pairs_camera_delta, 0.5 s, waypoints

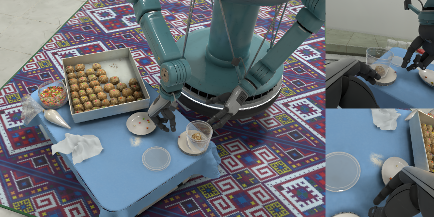R 21 64 1066, 41 73 54, -85 9 52, 0, tips 15 35 124, 16 58 125, 7 44 75. L 154 16 1119, -78 36 51, 13 -71 69, 92, tips 15 7 124, 21 -100 125, 4 -100 125. Camera 851, 2 -70 -72

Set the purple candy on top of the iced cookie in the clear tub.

R: position x=+4 y=+3 z=-1 rotation rx=+0.0 ry=+0.5 rz=+0.2 grip=+1 thumb thumb_x=+0 thumb_y=+0 thumb_z=+0 index index_x=+0 index_y=+0 index_z=+0 middle middle_x=+0 middle_y=+0 middle_z=+0 | L: position x=-1 y=+0 z=+1 rotation rx=+0.0 ry=+0.1 rz=+0.0 grip=-1 thumb thumb_x=+0 thumb_y=+0 thumb_z=+0 index index_x=+0 index_y=+0 index_z=+0 middle middle_x=+0 middle_y=+0 middle_z=+0
